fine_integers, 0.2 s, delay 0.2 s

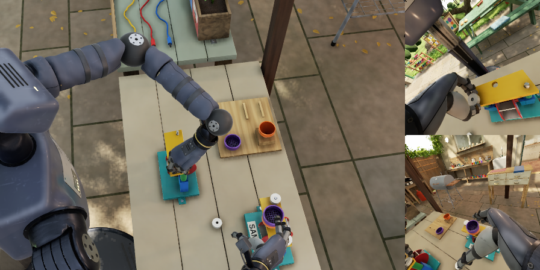R 501 -262 302, 7 76 -64, 100 -9 0, 96, tips 15 -12 123, 21 106 124, 4 106 125, -13 107 122, -28 104 102. L 423 37 178, 1 0 -100, 100 0 1, 21, tips 16 -28 124, 24 -63 125, 6 -65 125, -10 -42 56, -22 -42 51. Base. Camera 189 -553 1403, 23 46 -86, 91 -41 2
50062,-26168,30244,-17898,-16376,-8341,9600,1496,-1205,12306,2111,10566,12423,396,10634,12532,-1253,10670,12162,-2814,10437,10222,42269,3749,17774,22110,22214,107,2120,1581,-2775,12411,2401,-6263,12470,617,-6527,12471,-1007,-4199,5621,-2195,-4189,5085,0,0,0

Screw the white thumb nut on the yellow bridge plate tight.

49986,-26230,30298,-17888,-16377,-8355,9600,1492,-1201,12307,2112,10562,12425,393,10631,12533,-1256,10666,12164,-2815,10434,10224,42112,3578,17851,29152,11739,-57,2052,1591,-2668,12411,2404,-6381,12470,622,-6631,12471,-999,-4125,5606,-2162,-4203,5057,14,0,-2
